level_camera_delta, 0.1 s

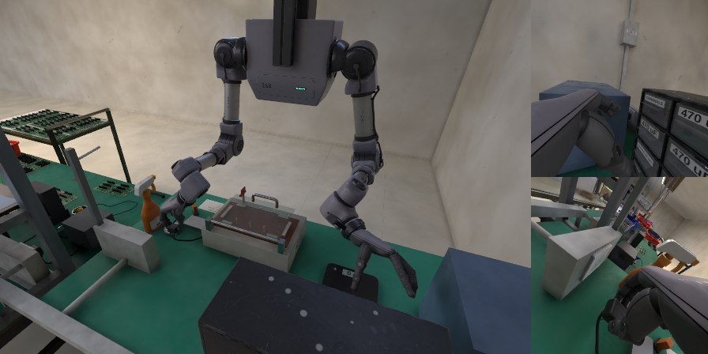R -330 649 735, -3 100 0, -94 -3 34, 29, tips 14 25 124, 22 69 125, 5 70 125, -12 43 56, -28 40 51. L 267 515 380, -8 61 -78, -86 35 37, 96, tips 15 12 123, 26 -105 124, 5 -106 125, -16 -106 122, -40 -102 103. Base. Camera 743, 0 51 86, 100 -1 0

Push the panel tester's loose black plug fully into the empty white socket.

R488498500475501508485t508548475i498473490m500475488r500500500l500499500 L500500500 B500500500
